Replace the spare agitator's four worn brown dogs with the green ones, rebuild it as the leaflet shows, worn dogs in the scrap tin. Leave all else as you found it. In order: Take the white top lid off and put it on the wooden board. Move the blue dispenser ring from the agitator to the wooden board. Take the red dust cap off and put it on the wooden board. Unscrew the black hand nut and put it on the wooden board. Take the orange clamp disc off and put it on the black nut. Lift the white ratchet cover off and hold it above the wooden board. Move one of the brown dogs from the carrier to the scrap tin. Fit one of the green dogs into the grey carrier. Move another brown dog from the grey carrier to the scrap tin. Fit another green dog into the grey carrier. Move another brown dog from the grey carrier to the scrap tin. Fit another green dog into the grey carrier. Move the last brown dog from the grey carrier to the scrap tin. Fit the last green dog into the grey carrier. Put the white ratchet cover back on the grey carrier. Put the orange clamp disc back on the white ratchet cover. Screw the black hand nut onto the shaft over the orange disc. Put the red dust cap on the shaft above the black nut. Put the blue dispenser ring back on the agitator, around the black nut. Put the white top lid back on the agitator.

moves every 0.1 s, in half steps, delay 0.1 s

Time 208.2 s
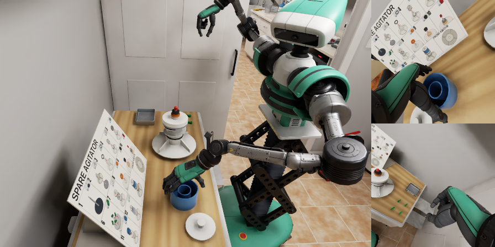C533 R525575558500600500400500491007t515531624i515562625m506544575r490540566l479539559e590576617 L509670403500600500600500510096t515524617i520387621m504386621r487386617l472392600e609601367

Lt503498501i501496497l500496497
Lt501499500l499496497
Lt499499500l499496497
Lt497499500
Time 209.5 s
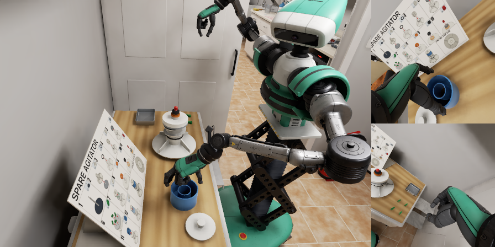C533 R525575558500600500400500491007t515531624i515562625m506544575r490540566l479539559e590576617 L510666403500600500600500509096t515512623i523398626m506393625r490460569l478462564e609600367

Lt500495501i500498499m500502500r500500498l501500497
L499480501t500489501i500504499m500507500
L497454503t500489501i500509499m500512500
L495430517t500487500i500508499m500512500
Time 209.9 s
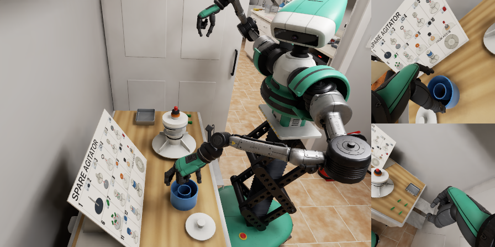C533 R525575558500600500400500491007t515531624i515562625m506544575r490540566l479539559e590576617 L509662403500600500600500509086t515503624i523404626m506400625r490460566l479461560e609600367

L494420538t500487500i500509499m500512500
L491420560t500487500i500512500m500512500
L488424574t500486500i500513500m500512500
L486426583t500488500i500513500m500512500
